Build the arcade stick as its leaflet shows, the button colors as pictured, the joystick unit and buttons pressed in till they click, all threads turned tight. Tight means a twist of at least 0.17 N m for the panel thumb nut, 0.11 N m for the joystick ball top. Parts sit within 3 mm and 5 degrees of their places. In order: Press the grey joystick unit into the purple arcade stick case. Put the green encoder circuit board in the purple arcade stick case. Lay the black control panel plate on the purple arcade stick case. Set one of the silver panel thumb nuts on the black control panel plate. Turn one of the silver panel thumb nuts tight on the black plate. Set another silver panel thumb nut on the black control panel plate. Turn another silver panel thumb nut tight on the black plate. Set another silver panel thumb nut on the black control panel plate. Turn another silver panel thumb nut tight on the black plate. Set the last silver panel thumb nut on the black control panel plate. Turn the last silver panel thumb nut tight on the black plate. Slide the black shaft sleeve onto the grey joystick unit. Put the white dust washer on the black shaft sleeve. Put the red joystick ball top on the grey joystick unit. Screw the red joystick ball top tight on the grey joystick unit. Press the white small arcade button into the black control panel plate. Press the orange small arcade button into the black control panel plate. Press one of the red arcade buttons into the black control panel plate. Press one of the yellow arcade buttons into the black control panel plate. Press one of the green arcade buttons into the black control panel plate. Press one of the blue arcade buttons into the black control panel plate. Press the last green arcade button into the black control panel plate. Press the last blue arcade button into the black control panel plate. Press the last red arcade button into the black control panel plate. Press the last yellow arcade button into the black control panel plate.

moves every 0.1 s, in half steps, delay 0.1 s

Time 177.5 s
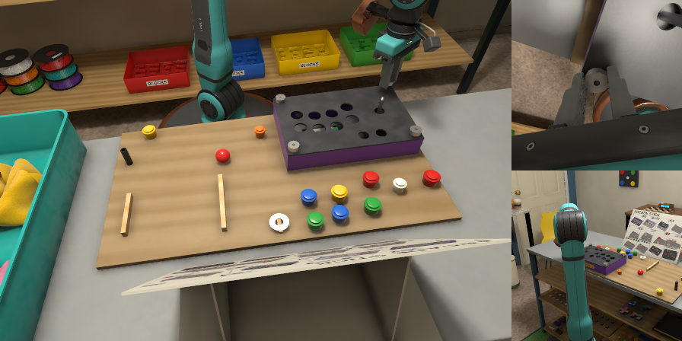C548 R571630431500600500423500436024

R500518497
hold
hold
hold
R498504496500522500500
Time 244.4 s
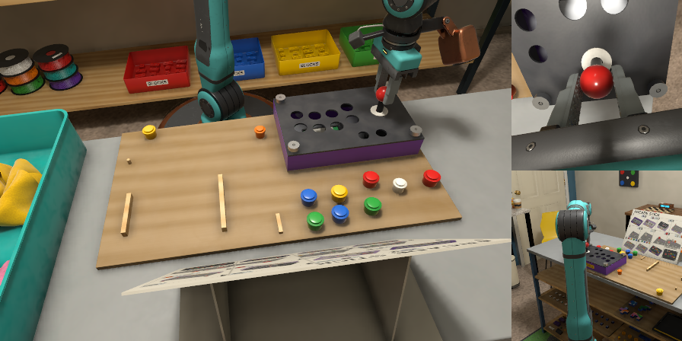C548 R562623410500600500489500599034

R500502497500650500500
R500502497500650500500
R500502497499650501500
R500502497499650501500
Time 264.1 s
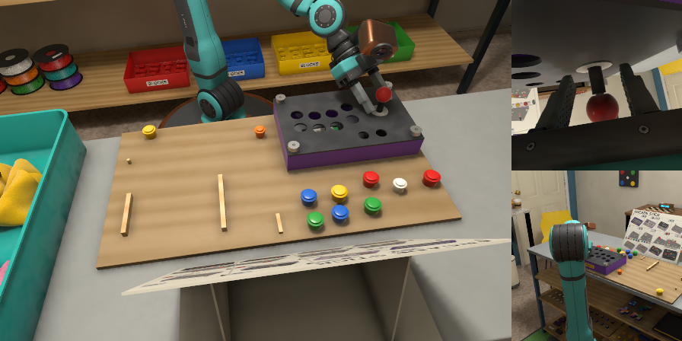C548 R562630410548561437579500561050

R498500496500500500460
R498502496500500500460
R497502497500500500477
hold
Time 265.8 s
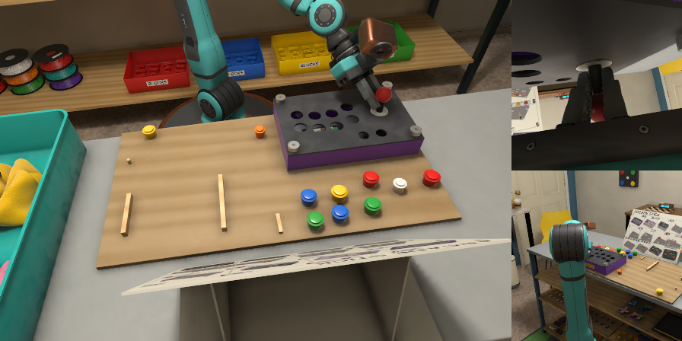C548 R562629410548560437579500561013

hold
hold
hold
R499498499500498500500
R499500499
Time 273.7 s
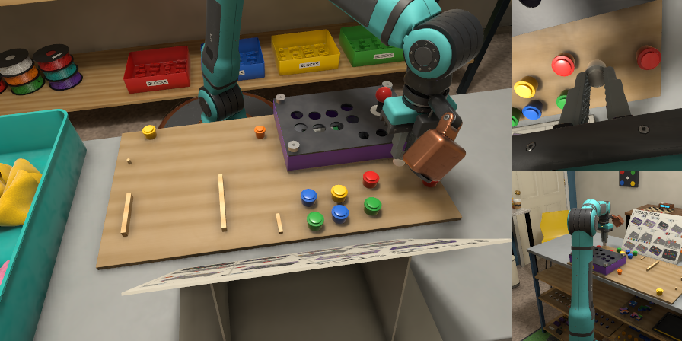C548 R562624373500600499599500512017

R483468604
R484492591
R489514566
R492524539
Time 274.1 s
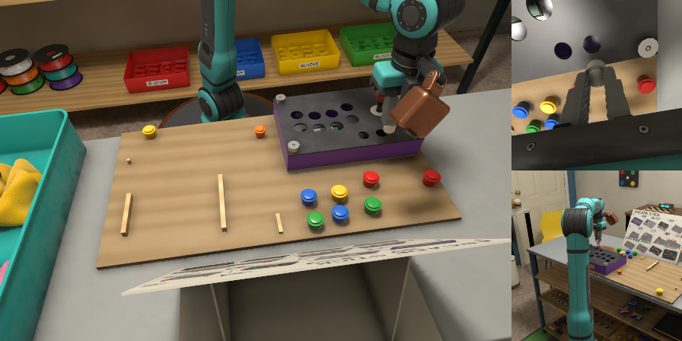C548 R559620387500600499599500512017

R497524519
hold
hold
hold
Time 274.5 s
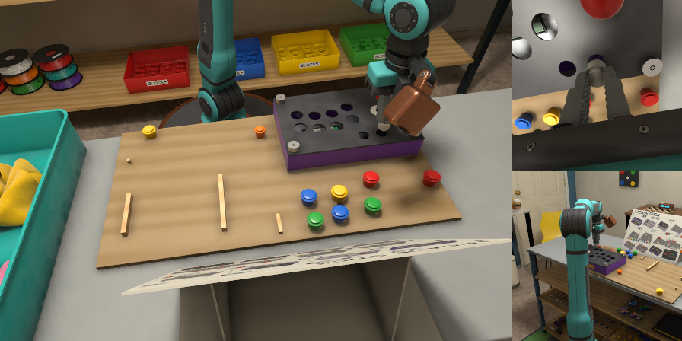C548 R559623391500600500599500512017

hold
R498512496
R498522496
R498532496
R498536496
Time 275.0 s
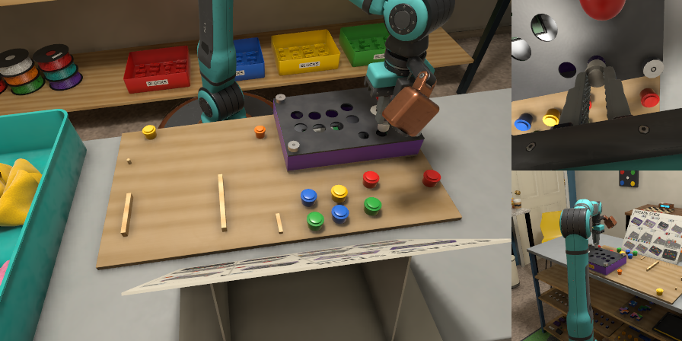C548 R559625391500600500599500512017

R498536496
R500536497
R500536497
R499534499
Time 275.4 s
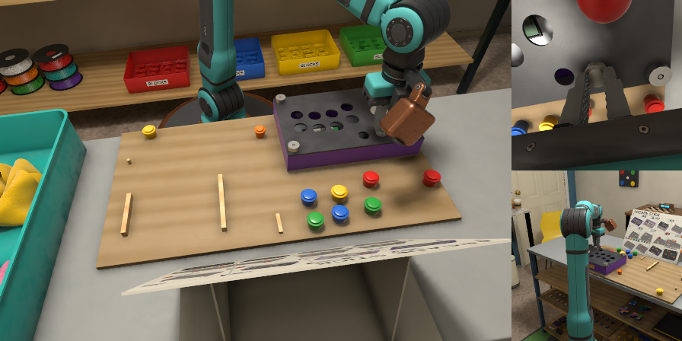C548 R559630391500600500599500512017

R500526497
R500520497
R500512497
R500504497
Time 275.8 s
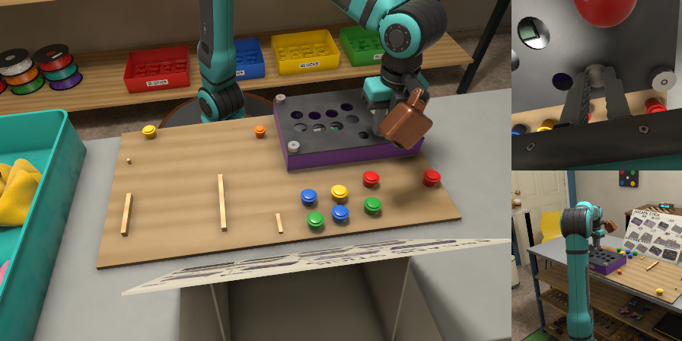C548 R559632391500600500599500512017

R500498497
R500494497
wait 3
R500494497499500499510
R500494497499500499507
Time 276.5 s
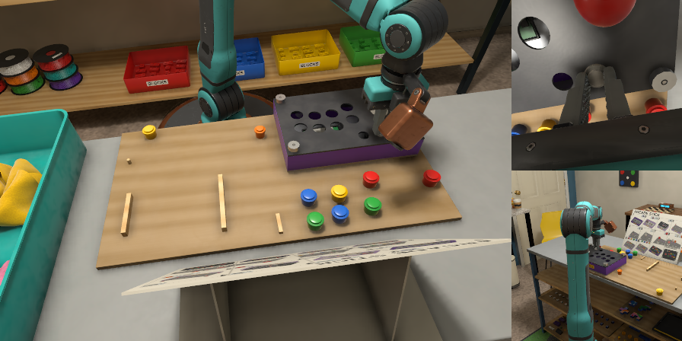C548 R559632391500600500599500512017

hold
hold
hold
hold
R496486499
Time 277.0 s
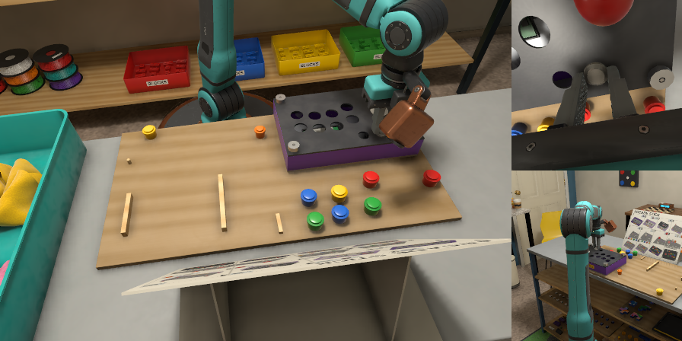C548 R559631391500600499599500512024

R490472499
R469458504
R445456509
R414460519
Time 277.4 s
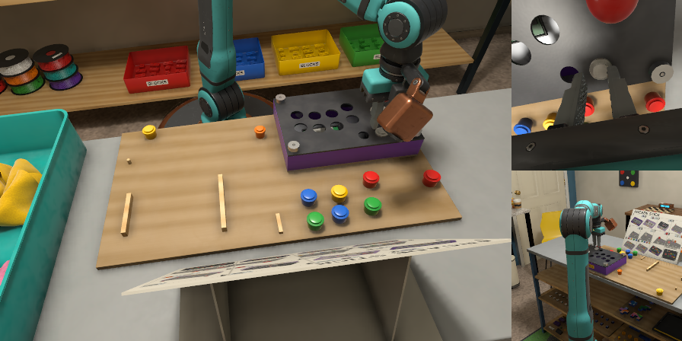C548 R555626392500600499599500512024

R389466526
R368476531
R358486533
R354498534
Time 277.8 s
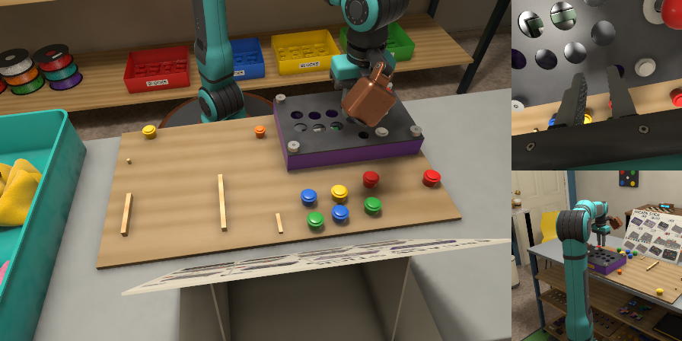C548 R537621397501600499599499512024

R351506535501500501500
R351516535
R354526534
R358538533
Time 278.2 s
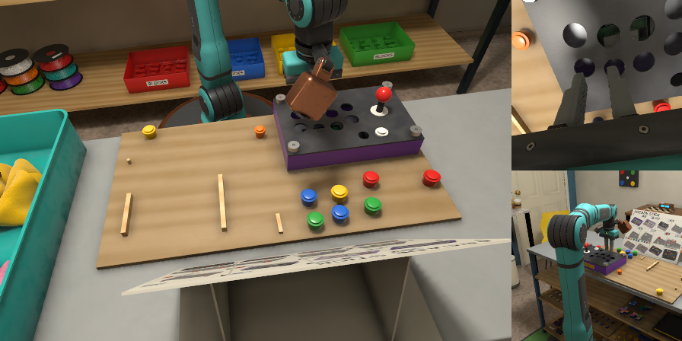C548 R513622403501600500599499512024

R368548531
R389558526
R413564521
R444562511
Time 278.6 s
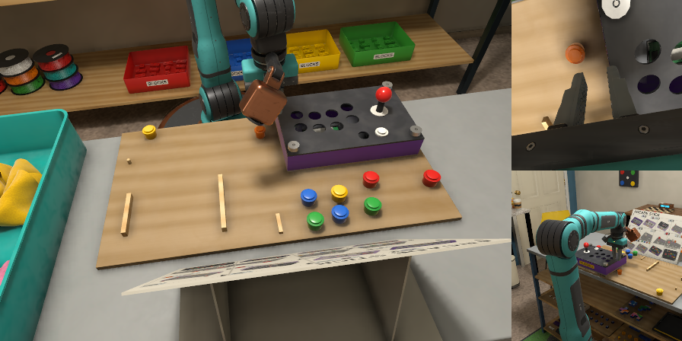C548 R495630407501600500599499512024

R468552506
R486534501
R493520499
hold
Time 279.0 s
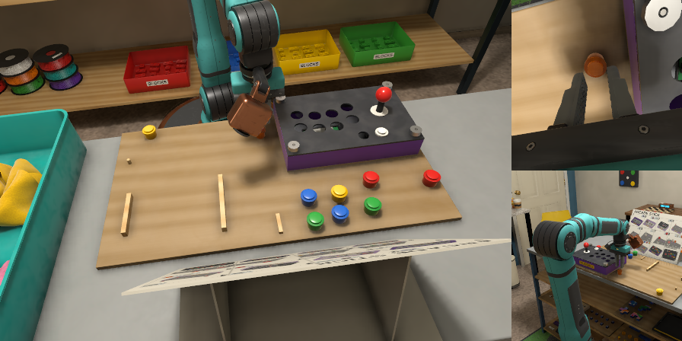C548 R491636408500600500599500512024

hold
hold
hold
R499512499
R499522499
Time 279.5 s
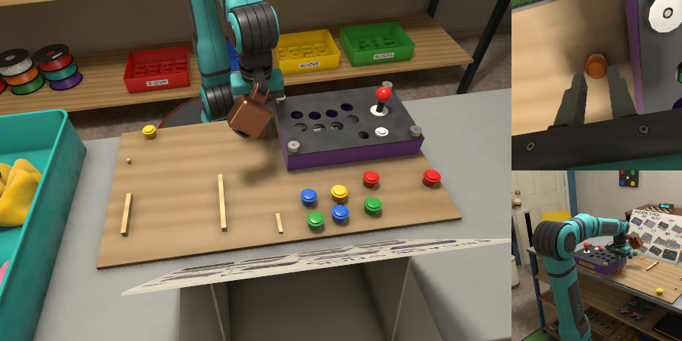C548 R491637408500600500599500512024

R499530499
R499528499
R499520499
hold
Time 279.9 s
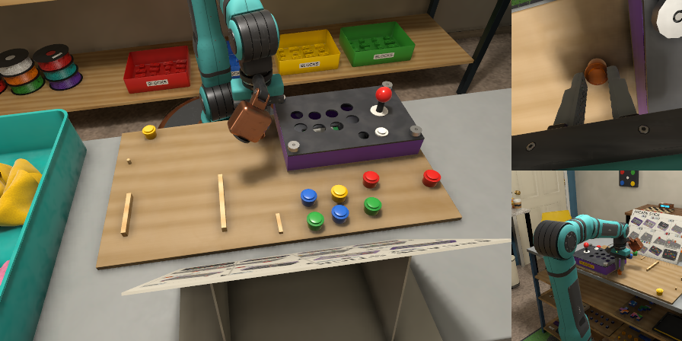C548 R491641409500600500599500512024

hold
hold
hold
R500502497500500500484
hold
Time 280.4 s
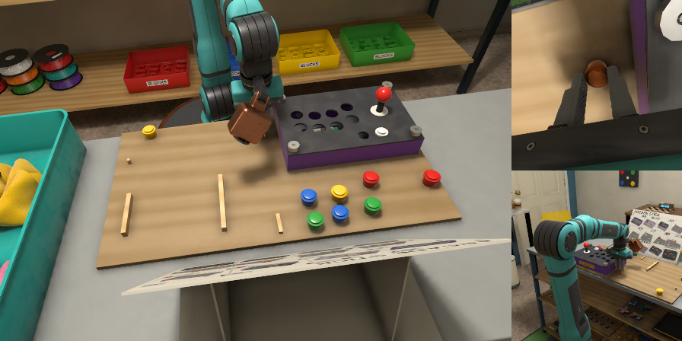C548 R491642409500600500599500512024

hold
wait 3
R498486496
R500468497
R504440496
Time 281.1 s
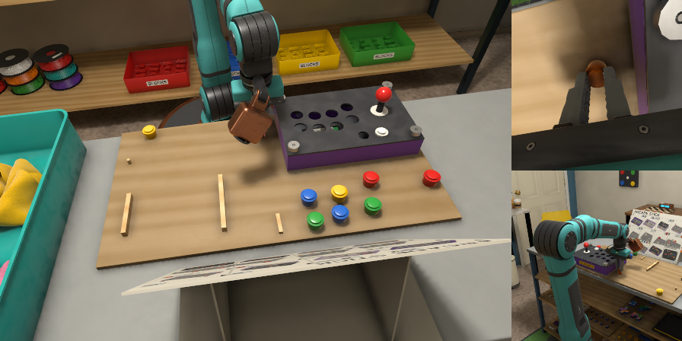C548 R491640408500600500599500512017

R511418494
R531400487
R550390481
R580396473
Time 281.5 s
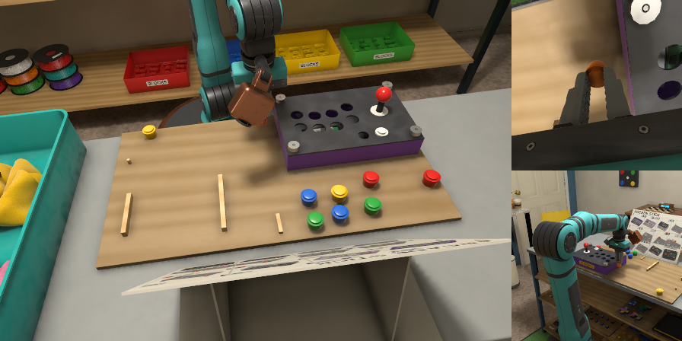C548 R494628408500600499599500512017

R602412466
R621436460
R635462456
R641486453
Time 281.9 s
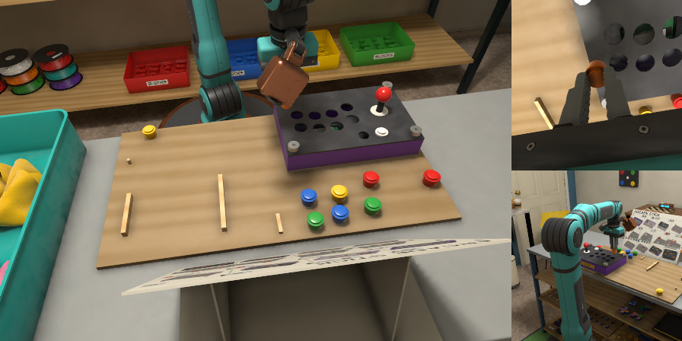C548 R509614403499600500599501512017

R644506453
R641522453
R635536456
R617544461
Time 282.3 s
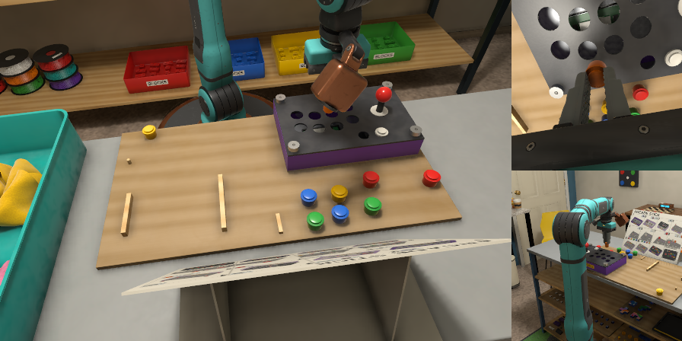C548 R534615395499600500599501512017

R598548468
R571546476
R545540484
R525528490
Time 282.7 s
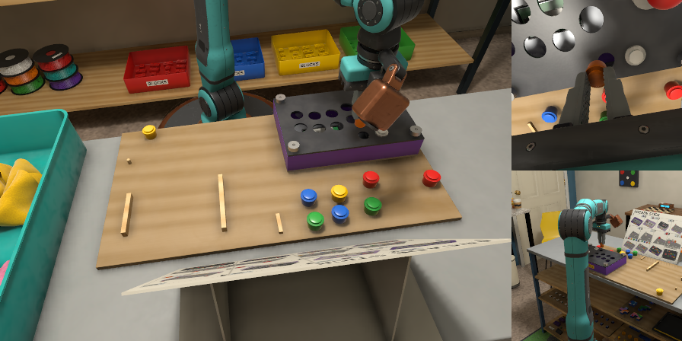C548 R547621391499600500599501512017

hold
hold
hold
hold
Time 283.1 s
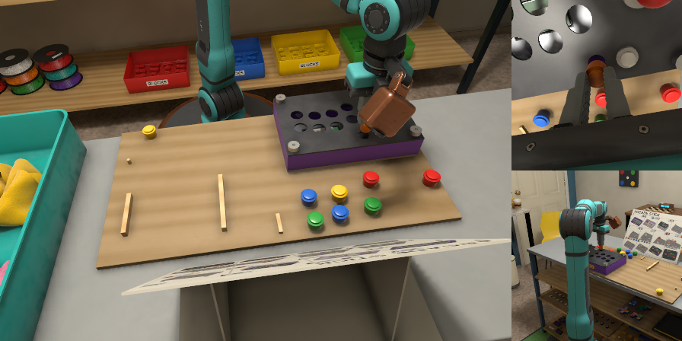C548 R549623390500600500599500512017

hold
R498514496
R498524496
R498534496
R500536497
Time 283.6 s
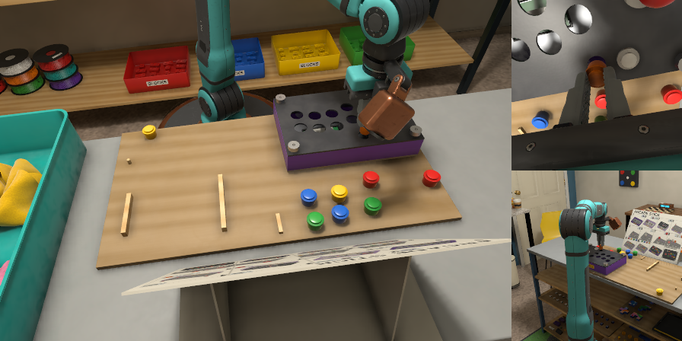C548 R549626390500600500599500512017

R500536497
R499536499
R500538497
R499534499
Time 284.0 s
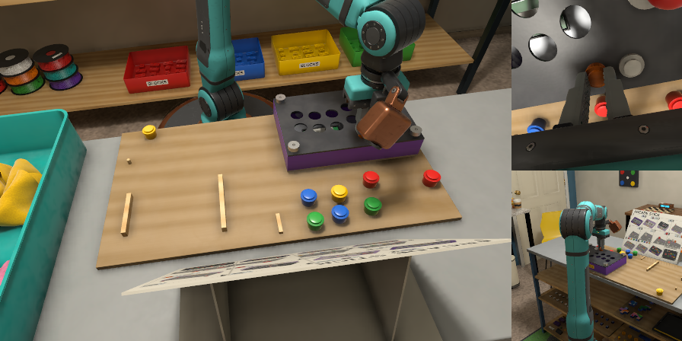C548 R549631390500600500599500512017

R500524497
hold
R500512497
R500506497
R500500497
R500496497
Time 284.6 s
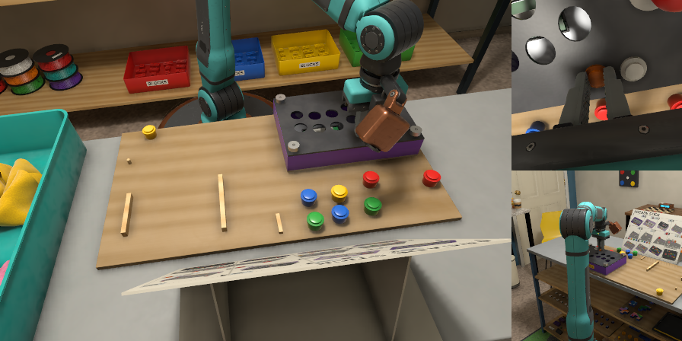C548 R549632390500600500599500512017

R500494497
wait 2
R500494497500500500510
R500494497500500500507
hold
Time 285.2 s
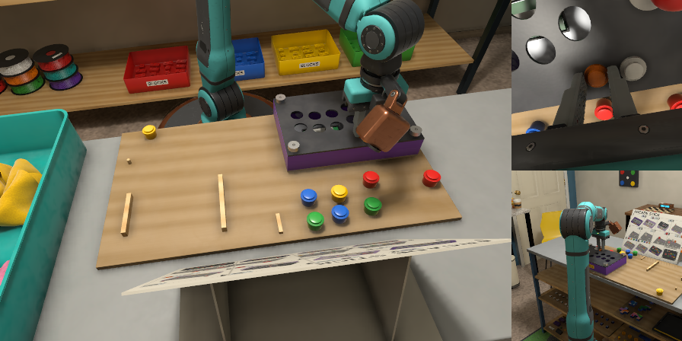C548 R549631390500600500599500512024

hold
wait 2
R498488493
R498476487
R499472469
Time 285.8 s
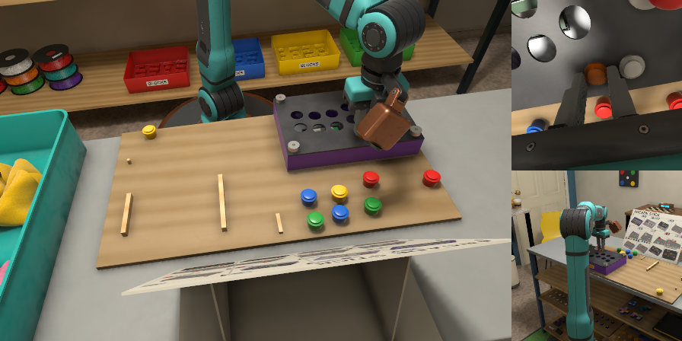C548 R549629390500600500599500512024

R501482446501500499507
R501504419
R503524402
R501542401500500500500
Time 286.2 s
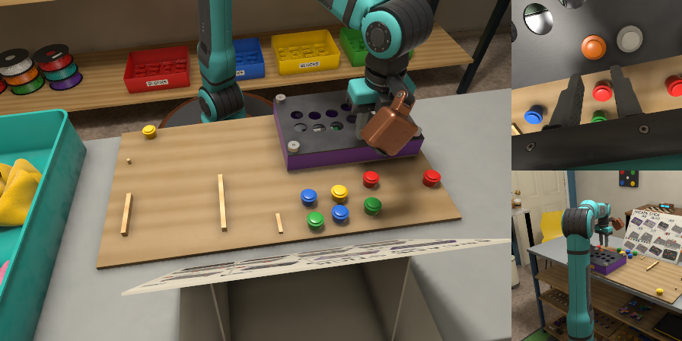C548 R549627382500600500599500512031

R501548414
R499548436
R500542456
R499528475
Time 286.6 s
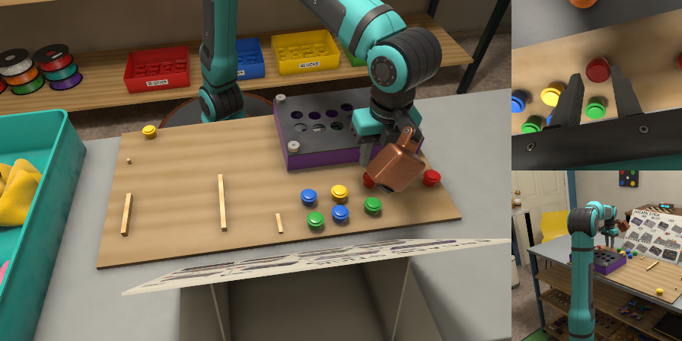C548 R549635368500600501599500512031

hold
hold
hold
R500514497
R501524499
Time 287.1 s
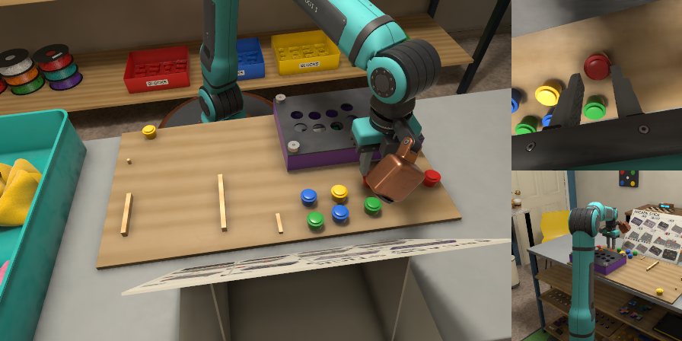C548 R549637367500600500599500512031

R501532499
R501530499
R499522499
hold
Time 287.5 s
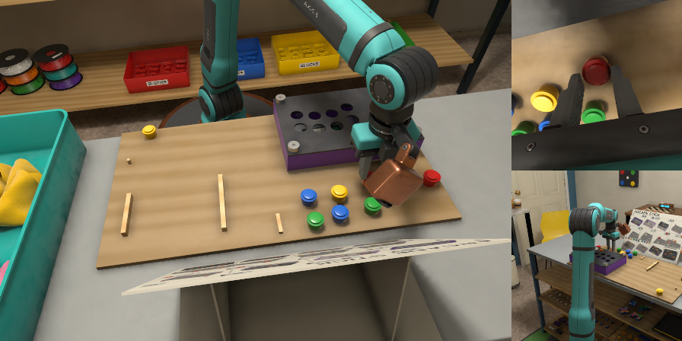C548 R549641367500600500599500512031

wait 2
R500502497
hold
R500502497500500500480
hold
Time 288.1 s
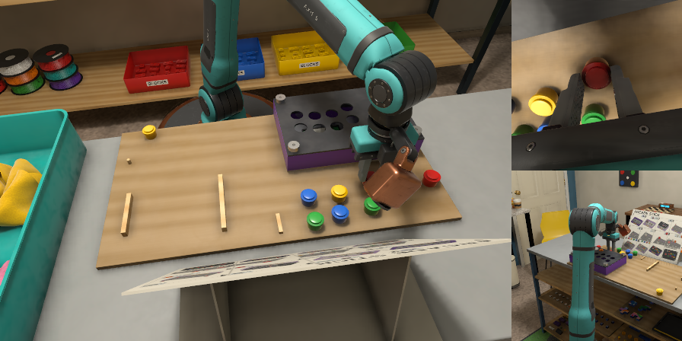C548 R549642367500600500599500512031

hold
hold
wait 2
R499486499
R499470499
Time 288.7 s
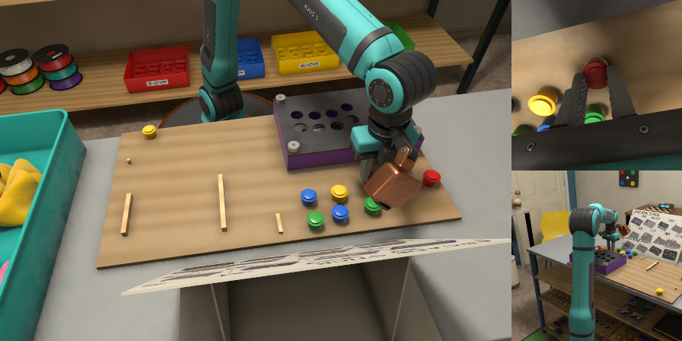C548 R549641367500600500599500512023

R499446504
R496428513
R496412534
R492404556
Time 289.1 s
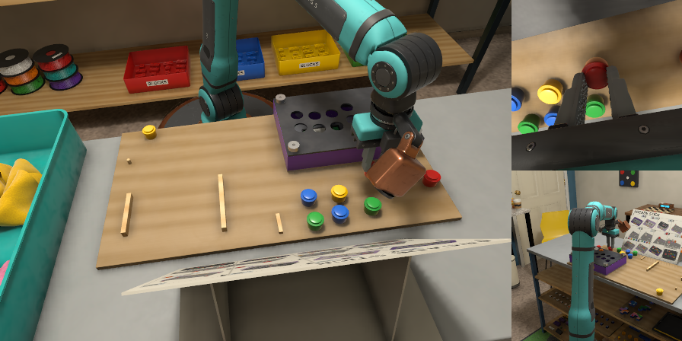C548 R549631369500600500599500512023

R488414584
R485432605
R484460621
R484484624
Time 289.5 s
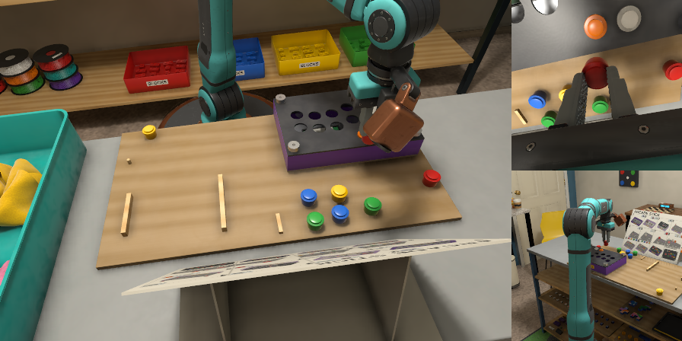C548 R547619384500600499599500512023

R484506613
R487522594
R490530567
R495532541
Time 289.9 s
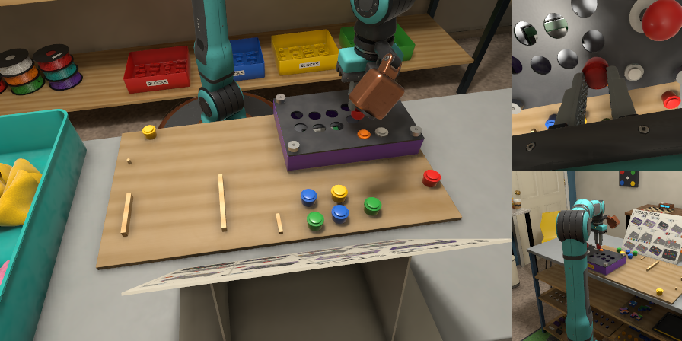C548 R545621401500600500599500512023

R497524521
hold
hold
hold
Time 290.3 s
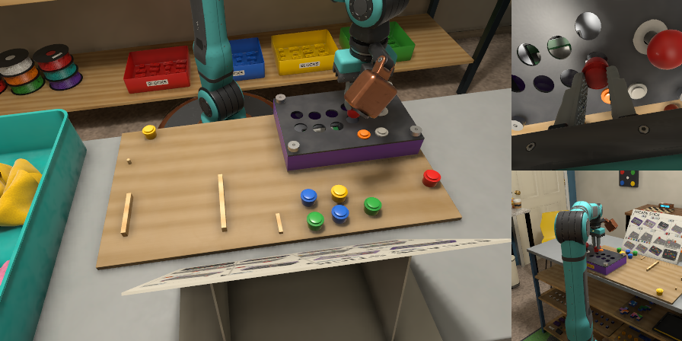C548 R545624404500600500599500512023

hold
R498512496
R498522496
R498532496
R500536497
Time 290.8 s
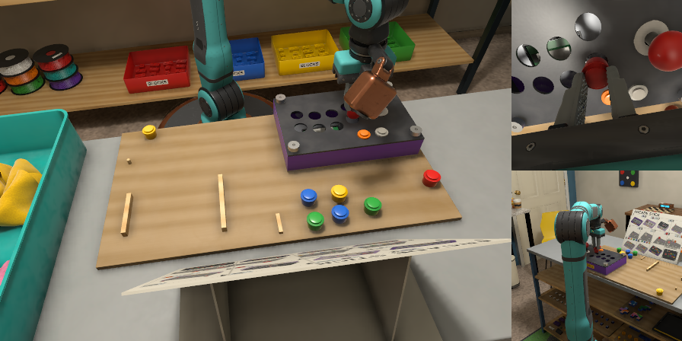C548 R545625404500600500599500512023

R499536499
R500536497
R499538499
R499534499
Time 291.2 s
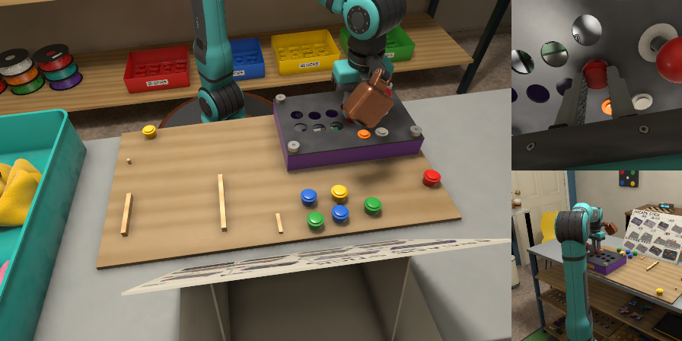C548 R545631404500600500599500512023

R500524497
hold
R497512497
R497506497
R497500497
R497496497
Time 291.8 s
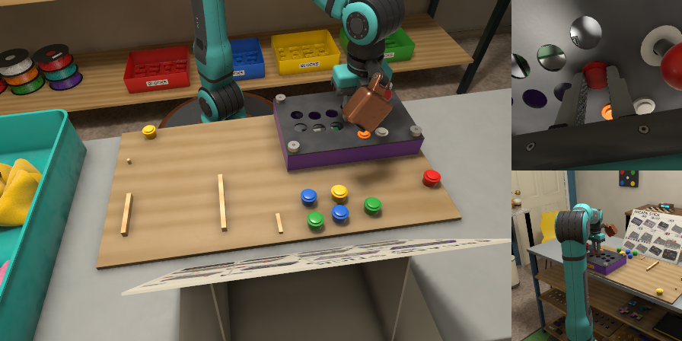C548 R545632404500600500599500512023

R499494499
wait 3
R497494497500500500510
R497494497500500500507
hold
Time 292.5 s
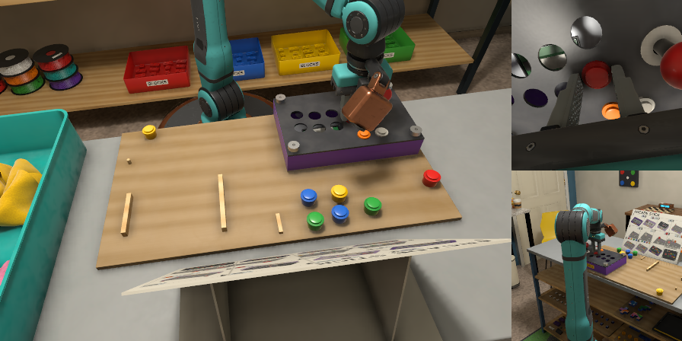C548 R545631404500600500599500512033

hold
hold
R500502497
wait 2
R500488494
R497476489
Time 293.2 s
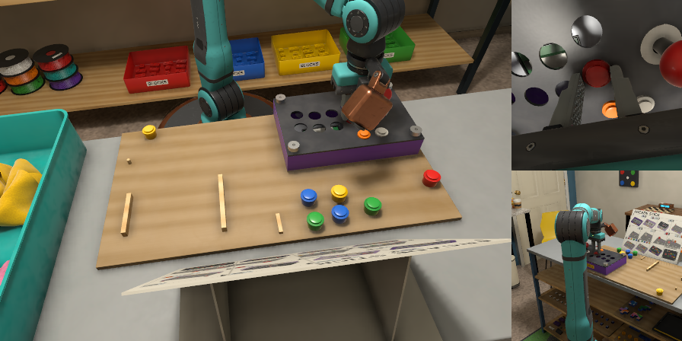C548 R545631404500600500599500512030

R490468466
R481470441
R472480409
R466490387
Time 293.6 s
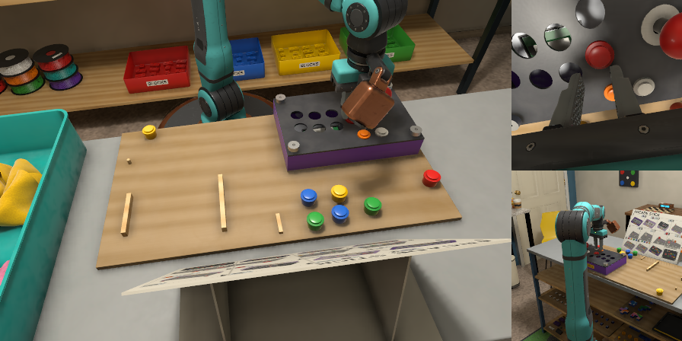C548 R543626396500600500599500512030

R462502370
R457512363
R457524363
R460534369
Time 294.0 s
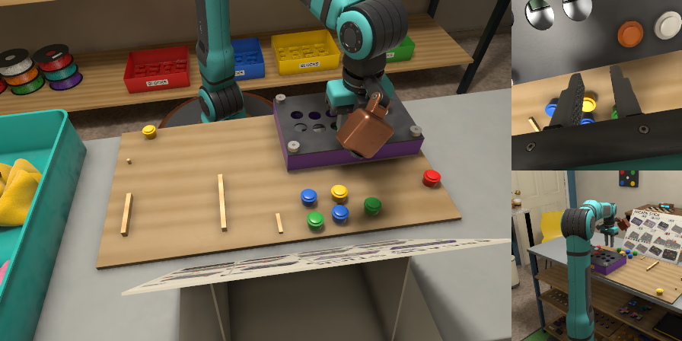C548 R537626376500600500599500512030

R466544387
R472550409
R480550439
R489544462
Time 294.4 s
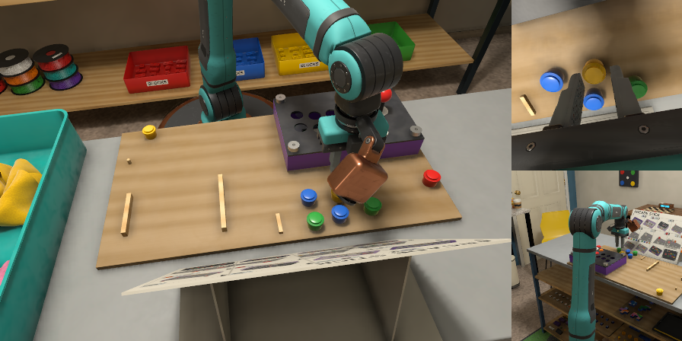C548 R532633361500600500599500512030

R494530480
hold
hold
hold
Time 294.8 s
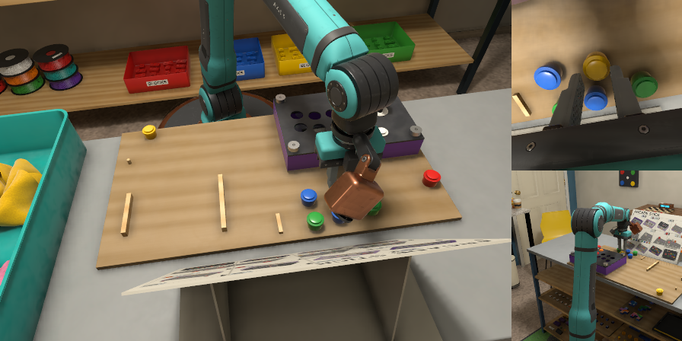C548 R531637359500600500599500512030

hold
R499514499
R499524499
R499530499
R500530497
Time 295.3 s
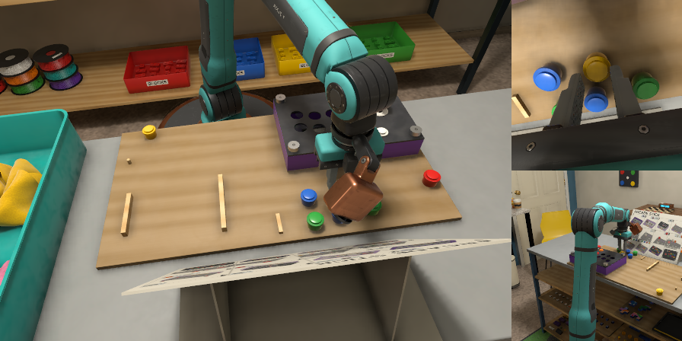C548 R531639359500600500599500512030

hold
hold
hold
R499504499
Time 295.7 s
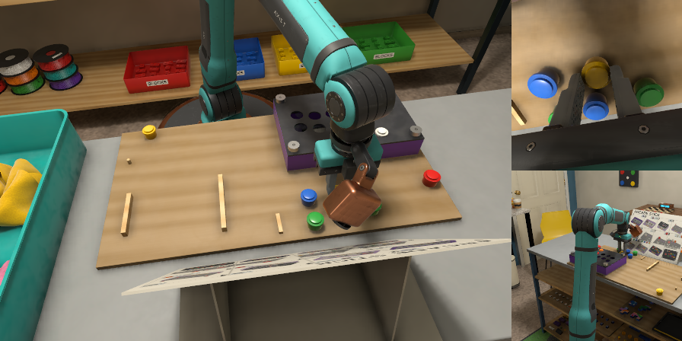C548 R531642359500600500599500512030

hold
hold
R500502497500500500481
hold
hold
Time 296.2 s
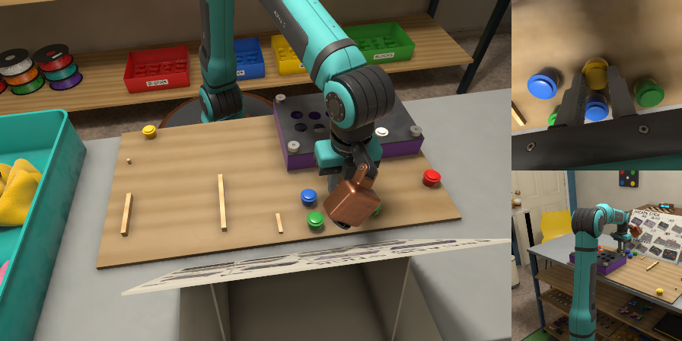C548 R531642359500600500599500512023

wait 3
R499488499
R499470501
R500446511
R501430525
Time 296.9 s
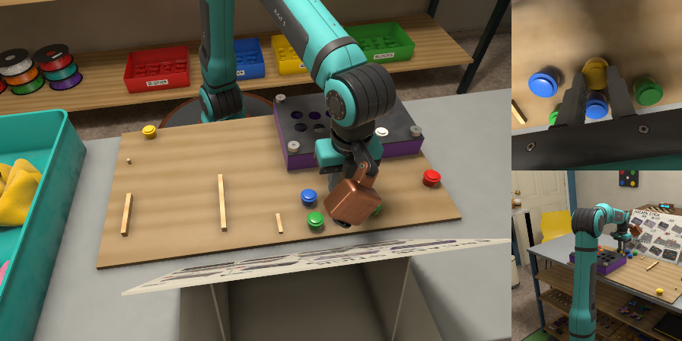C548 R531639359500600500599500512023

R505418551
R506414576
R510420601
R511434618
